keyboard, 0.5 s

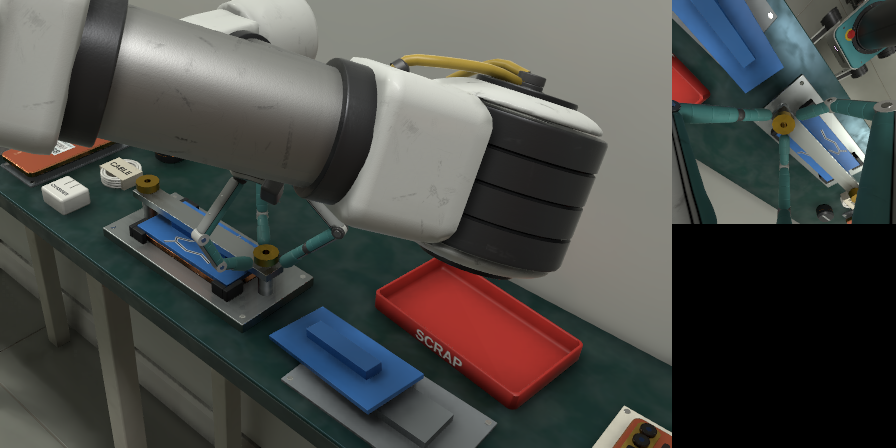R -48 582 706, 0 100 0, -92 -1 38, 36, tips 0 -24 167, 21 12 168, -21 13 167. Base. Camera 623, 3 58 81, 100 -6 0

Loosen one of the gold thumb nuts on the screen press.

> e59 x1
